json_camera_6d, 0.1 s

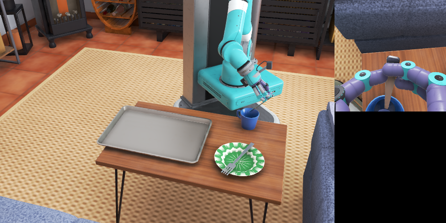R 375 -50 1281, 66 75 10, -38 45 -81, 0, tips 0 -10 110, 10 -1 108, -10 11 109. Camera 1268, -2 -82 -57
{"arm": {"position": [0.375, -0.050, 1.281], "rotation": [0.650, -0.489, -0.581, -0.384, 0.448, -0.807], "gripper": 0.000, "thumb": [0.000, -0.010, 0.110], "index": [0.010, -0.001, 0.108], "middle": [-0.010, 0.011, 0.109]}}

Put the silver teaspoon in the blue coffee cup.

{"arm": {"position": [0.370, -0.029, 1.299], "rotation": [0.659, -0.477, -0.581, -0.384, 0.451, -0.806], "gripper": 0.000, "thumb": [0.000, -0.005, 0.107], "index": [0.010, -0.001, 0.108], "middle": [-0.010, 0.005, 0.106]}}
